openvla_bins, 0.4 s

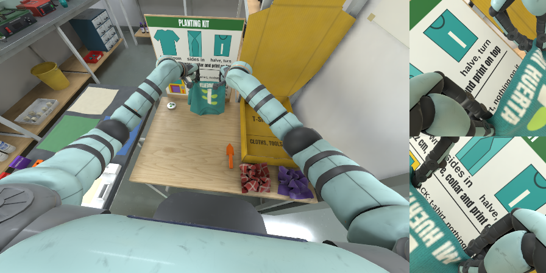R 82 -262 671, -5 21 98, -14 -97 20, 1, tips 14 29 105, 19 42 105, 4 43 106. L -38 -274 678, 19 25 95, -50 86 -12, 1, tips 12 -32 106, 18 -44 106, 3 -47 105. Base. Head 7 55. Camera 1464, 0 -54 -84

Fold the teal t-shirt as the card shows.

128 140 146 132 127 129 0 128 128 128 128 128 128 128 128 128 128 140 146 130 129 127 0 128 128 128 128 128 128 128 128 128 128 128 128 128 128
